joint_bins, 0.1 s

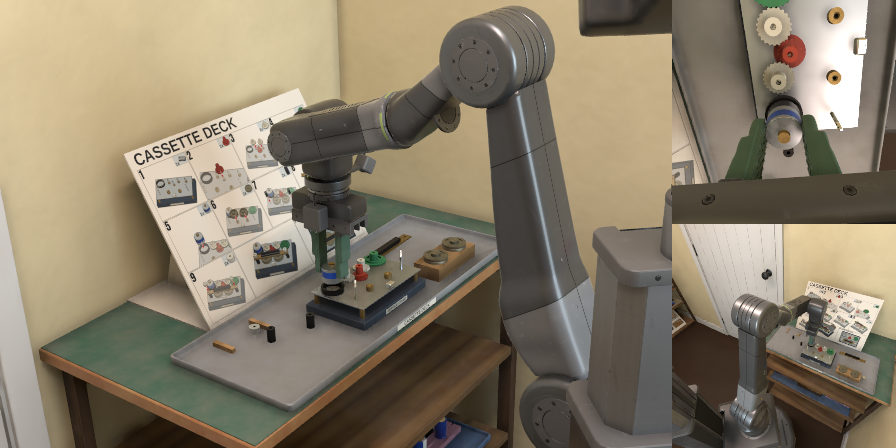R joints -45 25 84 0 71 -94, 433 279 883, 0 0 -100, -66 -75 0, 29. Torso joints 277. Base. Camera -882 353 1531, 91 -6 -40, -8 -100 -4

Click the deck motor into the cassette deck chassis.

128 129 129 128 126 128 47 128 128 128 128
